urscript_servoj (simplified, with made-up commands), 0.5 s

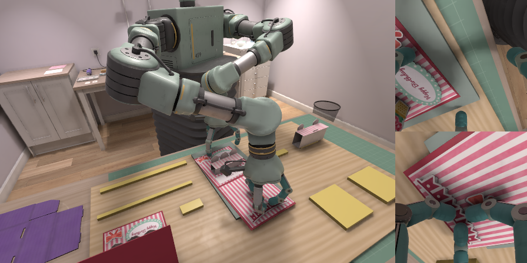R joints 85 47 -108 93 -129 75 112, 559 -317 21, 21 -8 -97, -16 98 -11, 15, tips 0 -16 132, 13 7 131, -15 8 132. L joints 88 -20 -112 91 -115 85 -114, 306 -178 32, -1 4 -100, -94 35 2, 120, tips 0 68 147, 59 -34 146, -59 -34 147. Torso joints 387. Base. Camera 667 -661 459, -59 61 -53, 74 67 -6
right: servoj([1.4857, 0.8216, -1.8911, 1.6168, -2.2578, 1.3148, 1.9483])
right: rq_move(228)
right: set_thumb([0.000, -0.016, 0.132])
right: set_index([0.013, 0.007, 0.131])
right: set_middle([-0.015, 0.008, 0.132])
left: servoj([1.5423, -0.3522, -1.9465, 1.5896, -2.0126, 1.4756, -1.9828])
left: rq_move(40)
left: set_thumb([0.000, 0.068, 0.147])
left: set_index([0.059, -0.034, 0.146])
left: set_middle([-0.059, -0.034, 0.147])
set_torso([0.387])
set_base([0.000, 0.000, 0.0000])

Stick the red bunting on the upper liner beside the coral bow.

right: servoj([1.4820, 0.8211, -1.8918, 1.6191, -2.2602, 1.3144, 1.9532])
right: rq_move(244)
right: set_thumb([0.000, -0.012, 0.132])
right: set_index([0.010, 0.006, 0.132])
right: set_middle([-0.009, 0.005, 0.132])
left: servoj([1.5378, -0.3686, -1.9589, 1.5603, -1.9967, 1.4896, -2.0063])
left: rq_move(38)
left: set_index([0.060, -0.034, 0.147])
set_base([0.000, 0.000, 0.0004])
